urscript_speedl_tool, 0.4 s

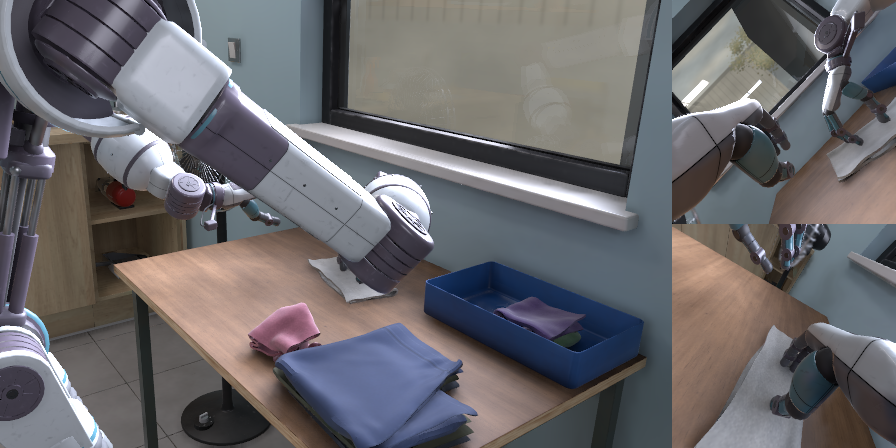R 56 590 1451, -1 100 1, -40 -2 92, 57, tips 21 20 153, 30 97 155, 5 97 155. L -127 477 1533, 54 67 51, -68 70 -19, 23, tips 21 -36 153, 30 -80 155, 6 -80 154. Base. Camera 619, 1 31 95, 100 -2 0

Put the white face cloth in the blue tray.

speedl(in_tool([0.000, 0.001, 0.014, 0.00, 0.00, 0.00]), a=5) # right
rq_move(133) # right
set_thumb([0.000, 0.000, 0.000]) # right
set_index([0.000, 0.000, 0.000]) # right
set_middle([0.000, 0.000, 0.000]) # right
speedl(in_tool([0.000, 0.000, 0.000, 0.00, 0.00, 0.00]), a=5) # left
rq_move(206) # left
set_thumb([0.000, 0.000, 0.000]) # left
set_index([0.000, 0.000, 0.000]) # left
set_middle([0.000, 0.000, 0.000]) # left
set_base([0.000, 0.000, 0.000])
